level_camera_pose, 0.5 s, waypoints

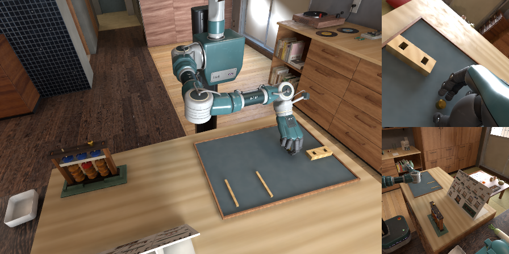R 351 622 597, 1 100 0, 24 0 -97, 28, tips 15 25 124, 24 69 126, 6 68 125, -10 40 66, -21 39 59. Base. Camera 1444, -4 64 77, 100 6 0
R588656399501600500524500403028t500500500i500500500m500500500r500500500l500500500 B500500500

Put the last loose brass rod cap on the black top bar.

R588655399501600500524500403017t500505500i500493499m500494500l501500500
